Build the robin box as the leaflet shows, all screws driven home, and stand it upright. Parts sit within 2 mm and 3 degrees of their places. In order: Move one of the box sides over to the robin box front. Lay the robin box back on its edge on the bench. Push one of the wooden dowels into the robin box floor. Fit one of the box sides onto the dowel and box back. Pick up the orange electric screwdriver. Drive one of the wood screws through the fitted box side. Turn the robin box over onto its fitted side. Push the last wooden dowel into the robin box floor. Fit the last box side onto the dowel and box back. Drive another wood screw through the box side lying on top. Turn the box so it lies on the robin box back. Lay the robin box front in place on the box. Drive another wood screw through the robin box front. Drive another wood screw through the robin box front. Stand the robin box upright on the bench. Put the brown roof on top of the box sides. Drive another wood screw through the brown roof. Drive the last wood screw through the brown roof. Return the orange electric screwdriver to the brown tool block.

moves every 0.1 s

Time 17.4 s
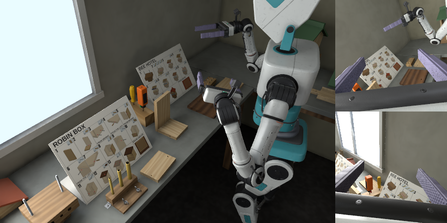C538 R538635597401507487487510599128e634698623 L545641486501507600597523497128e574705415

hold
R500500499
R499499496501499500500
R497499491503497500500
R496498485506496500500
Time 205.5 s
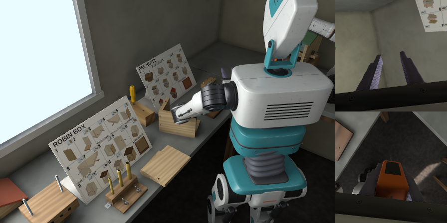C538 R641672566500600499599500486042e704624530 L579682579493500600400500493044e512703505

hold
hold
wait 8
R500497500 L500498500
R500492500e500493500 L500493500e500493500
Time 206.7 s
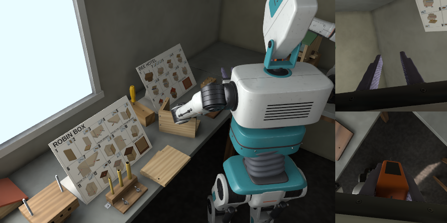C538 R641671566500600499599500485042e704624530 L579681579493500600400500493044e512703505

R500486500e500486500 L500487500e500486500
R500485499e500485500 L500486499e500485499
R500490499e500490500 L500491499e500490499
hold
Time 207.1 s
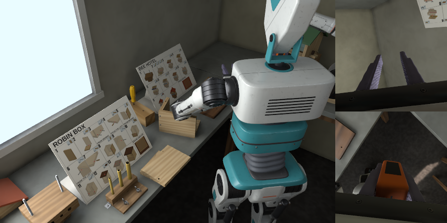C538 R641666566500600500599500486042e704618530 L579676579493500600400500493044e512697505

hold
hold
hold
L490493502503498503500
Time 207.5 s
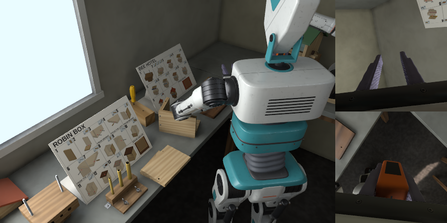C538 R641666566500600499599500485042e704618530 L579676579493499600400499493044e512697505

L479485504507497508500
L468475505512496512500
L460465503516496516500
L458456498519497518500
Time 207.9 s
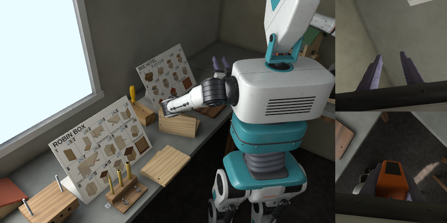C538 R641666566500600499599500486042e704618530 L564663581489477597403481485044e500691504

L461449492521499519500e451465485
L467446486521503519500
L473445480521506519500
L480447475520508519500
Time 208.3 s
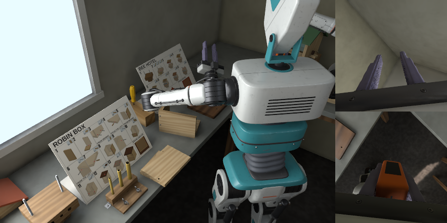C538 R641666566500600499599500486042e704618530 L550639574506446584411460481044e478673494

R500499500 L487450472519511520500
L494454469518514520500
L500459468517515519500
L505466468515516519500
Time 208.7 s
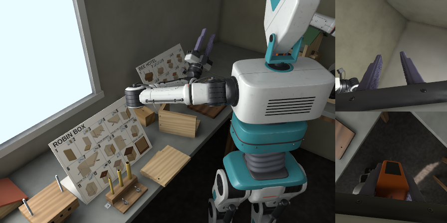C538 R641666566500600499599500486042e704618530 L548620561541433562422439485044e464654474

L509472468513518520500
L513479469511519520500
L515486471509520520500
L518493474508520520500
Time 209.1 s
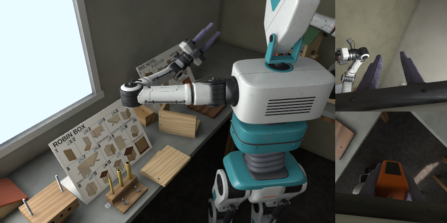C538 R641666566500600499599500485042e704618530 L553611547575443534441419493044e462644462

L519500477507520521497
L520506481505520522500
L520512485504520522500
L520519491504519523492e504499536
